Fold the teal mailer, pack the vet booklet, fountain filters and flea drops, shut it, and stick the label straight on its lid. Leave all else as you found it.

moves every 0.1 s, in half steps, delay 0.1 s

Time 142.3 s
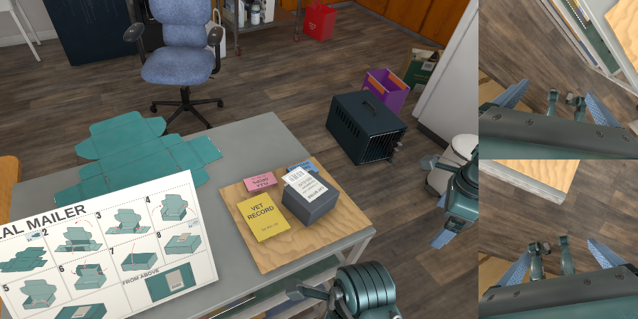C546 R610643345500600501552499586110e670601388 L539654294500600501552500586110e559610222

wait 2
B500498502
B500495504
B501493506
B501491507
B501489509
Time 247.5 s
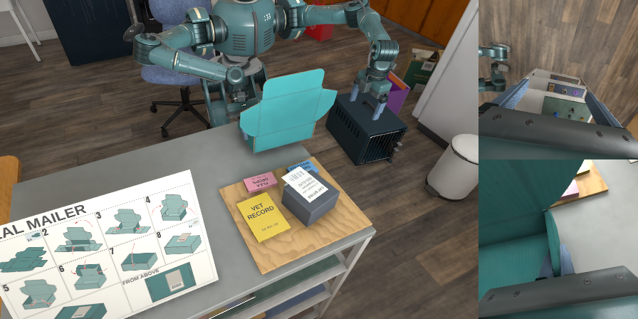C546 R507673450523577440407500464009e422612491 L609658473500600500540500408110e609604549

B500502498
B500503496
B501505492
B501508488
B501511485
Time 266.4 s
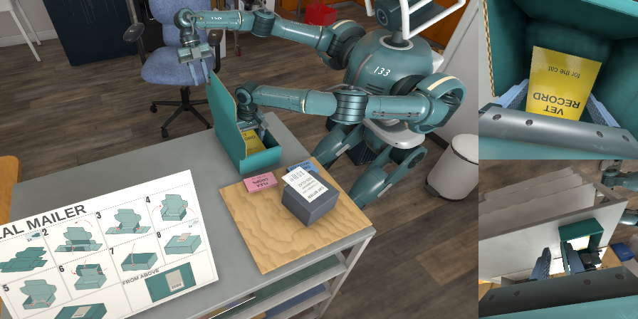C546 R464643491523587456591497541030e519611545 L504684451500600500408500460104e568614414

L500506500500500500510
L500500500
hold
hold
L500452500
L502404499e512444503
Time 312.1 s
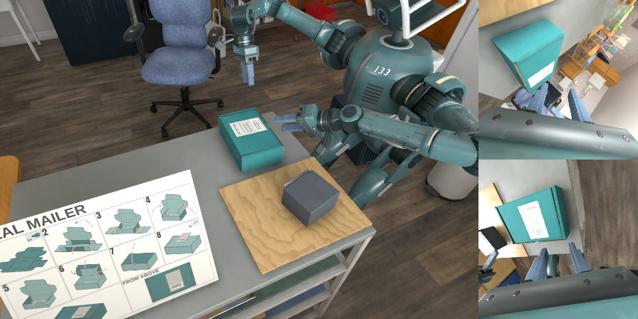C546 R506641488512595471464531588040e529604572 L527644434418541539448417479040e625605361

hold
hold
hold
hold
hold
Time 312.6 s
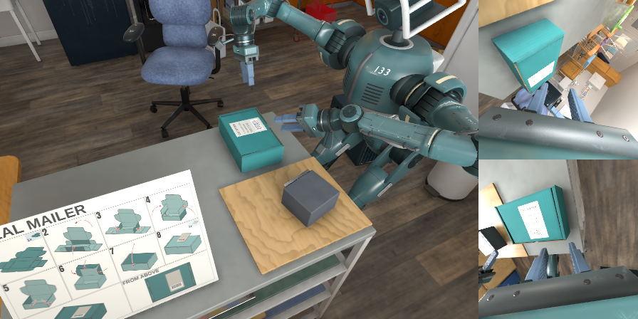C546 R506641488512595471464531588040e529604572 L527644434418541539448417479040e625605361

hold
hold
hold
hold
hold
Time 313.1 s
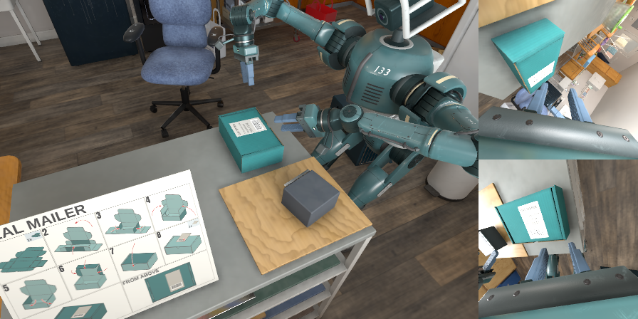C546 R506641488512595471464531588040e529604572 L527644434418541539448417479040e625605361

done
